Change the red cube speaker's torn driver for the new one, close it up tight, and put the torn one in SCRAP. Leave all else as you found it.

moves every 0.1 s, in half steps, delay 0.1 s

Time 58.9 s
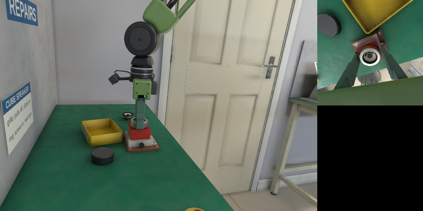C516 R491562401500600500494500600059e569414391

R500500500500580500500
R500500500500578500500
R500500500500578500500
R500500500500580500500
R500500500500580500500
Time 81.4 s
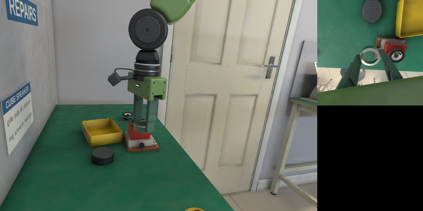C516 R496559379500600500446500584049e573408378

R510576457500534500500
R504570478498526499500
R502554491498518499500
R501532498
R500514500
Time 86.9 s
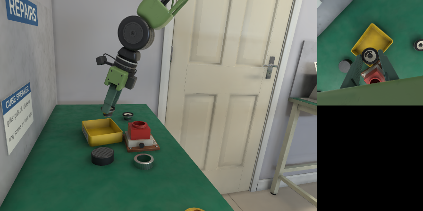C516 R463557407467594505514500599042e568415392

R482530504
R496516502
hold
hold
hold
R501516498
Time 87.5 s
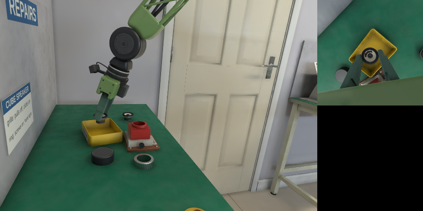C516 R459562408466594505514500599042e562422393

R501530498
R500544500
R500546500
R500534500
R500516500
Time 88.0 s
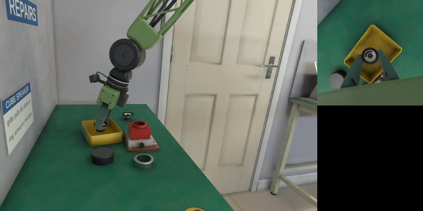C516 R459571408466594505514500599042e559427394

R500506500
hold
hold
R500502500500500500515
hold
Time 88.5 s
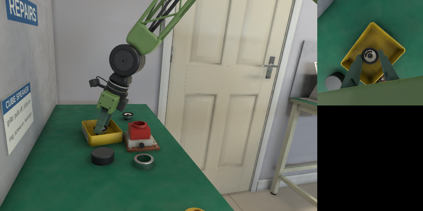C516 R459573408466594505514500599042e558428394

hold
hold
R500496500
R502488501500502500500
R504474505
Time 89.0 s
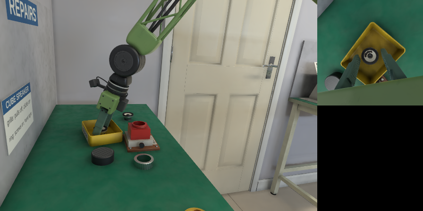C516 R459573408466594505514500599057e558428394

R508456519500504500500
R516442538500508500500
R528442559500510500500
R534454577500508500500
R538472588500508500500
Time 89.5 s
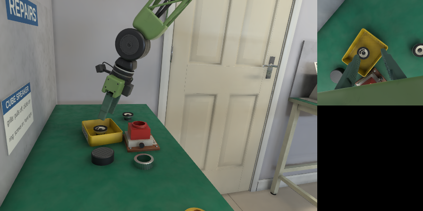C516 R463561416466594507520500598057e565420397

R540486592501510498500
R540502592501510498500
R540514589500510500500
R534532577500510500500
R528544559498508499500
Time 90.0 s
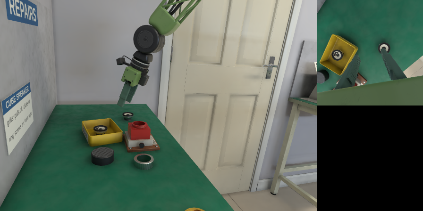C516 R475558441467594510528500596057e572415412

R514542534500504500500
R508528516500504500500
R503514502501502498500
R500506500
hold
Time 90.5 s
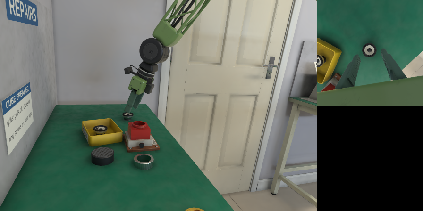C516 R479567450468594511533500594057e570420418

hold
R494508501
R489518501
R486528505
R486528505499500502500
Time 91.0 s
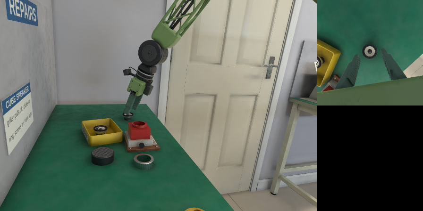C516 R478569450468594511533500595057e569422418

R492522501
R497512500
hold
hold
R500500500500500500480
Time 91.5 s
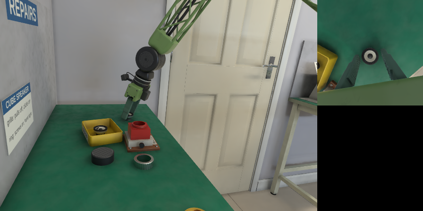C516 R476574450468594511533500595057e566426419

hold
hold
hold
hold
hold
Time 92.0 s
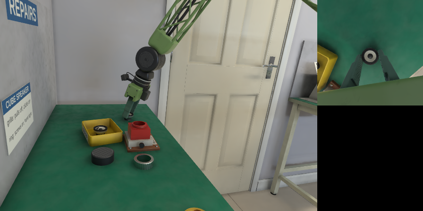C516 R476574450468594511533500595042e566426419

R500500500500500500495
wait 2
R500488500
R501472496500498500500
R506452479500496500500
R513440460500492500500
R522442436500490500500
R525452418500490500500
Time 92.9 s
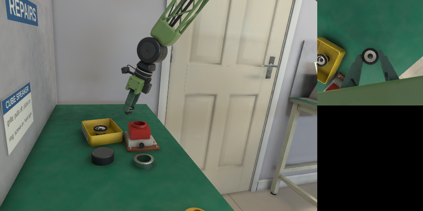C516 R477565445467594510529500596042e570418416

R528466405501490498500
R532474403500490500500
R532482403500490500500
R532488403498490499500
R528494408498490499500
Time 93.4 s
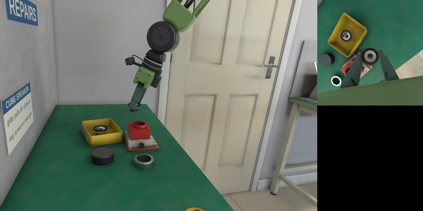C516 R485555420466594507520500598042e577406400

R524498420500492500500
R518502441500494500500
R511506466498496499500
R504504485
hold
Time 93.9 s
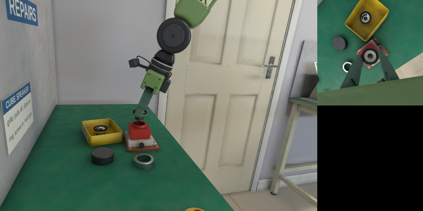C516 R490555401466594505513500599042e579402390

R500500500
hold
R502502501
R502510501
R500520500
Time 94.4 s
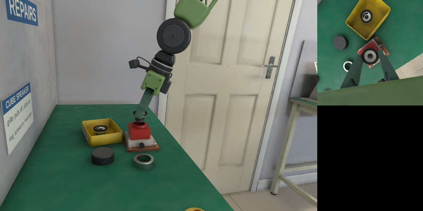C516 R491556401466594504513500599042e579402389

R500526500
R500526500
R500520500
R500512500
hold
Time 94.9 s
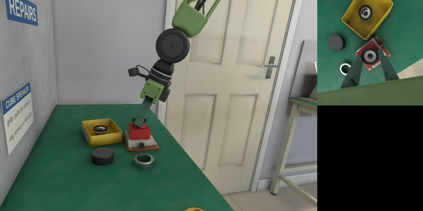C516 R490562401466594504513500599042e576406390

hold
hold
R502502501501500498515
hold
R502500501500500500500
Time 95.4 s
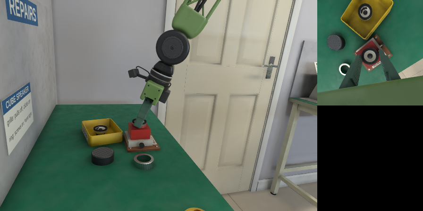C516 R491562401466594505513500599050e575406390

hold
R500494500500498500500
R501486498501494498500
R502468494502486494500
R505446486503478490500
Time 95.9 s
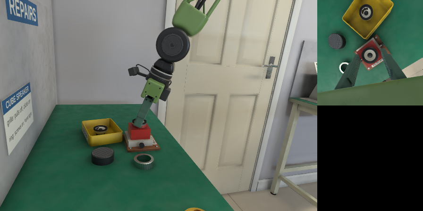C516 R491560401467594504510499600057e576405390

R507434475504470488503
R509434459505468486500
R512450441504466485503
R513472427504466485500
R515502425504466485500
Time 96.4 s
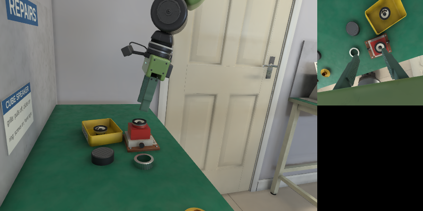C516 R494544389479598499480496598061e584397384

R513530427504466485500
R514552440504466485500
R511568456504466485500
R509574469503468487503
R506574482504470488500
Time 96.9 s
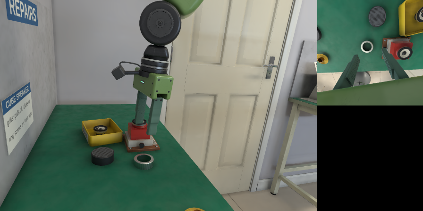C516 R497556373493600499449497586062e577403374

R505560491503476490500
R502540497502482494500
R503522500501490496500
hold
hold
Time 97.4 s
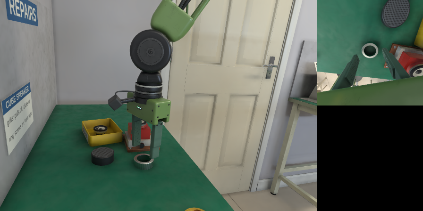C516 R498569371500600500435500576064e568413372

hold
hold
R500512500
R498526499
R498538499
R500538500
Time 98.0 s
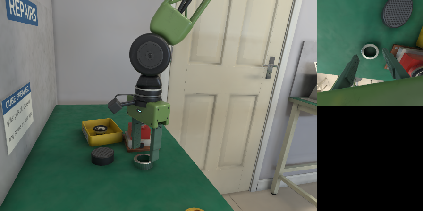C516 R498571371500600500435500576064e566415372

R500528500
R500514500
hold
hold
R500500500500500500477
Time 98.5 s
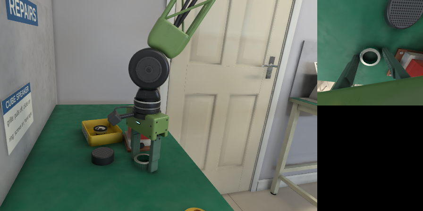C516 R498577371500600500435500576064e563419372

hold
hold
hold
hold
hold
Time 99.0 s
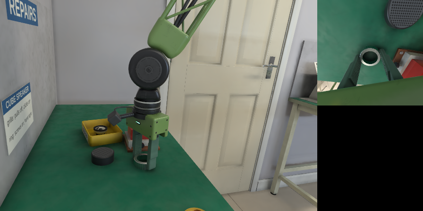C516 R498577371500600500435500576049e563419372

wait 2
R500490500500498500500
R499476502500494500500
R498458506502484501500
R497446513500474500500
R496440525500468500500
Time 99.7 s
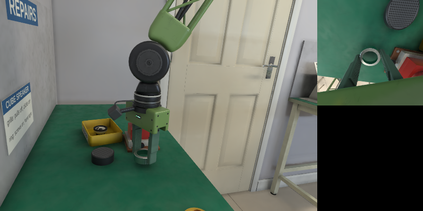C516 R497573372500600500430500572049e566416372

R492442537500464500500
R489448547500464500500
R488458559500464500500
R485472565500464500500
R485480569500464500500
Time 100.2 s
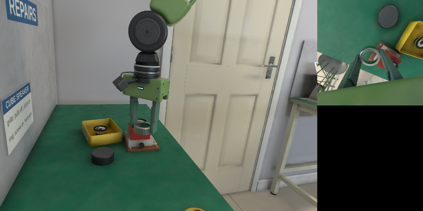C516 R495558383500600500410500545049e572408379

R484490566500466500500
R488498559500470500500
R490506543502478501500
R494510528502486501500
R497508513500492500500
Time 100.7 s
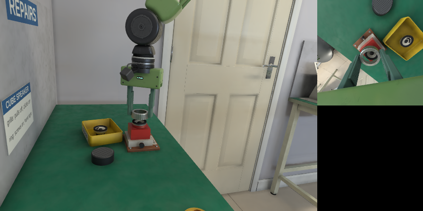C516 R492555399500600500401500516049e572410389

hold
hold
R501502498
R500504500
R500512500
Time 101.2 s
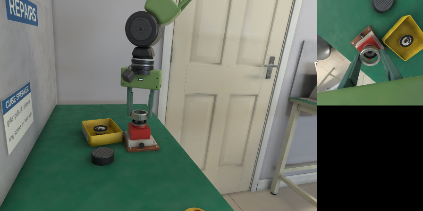C516 R492557401500600500401500513049e572410390

R500520500
R500524500
R500520500
R500510500
R500504500
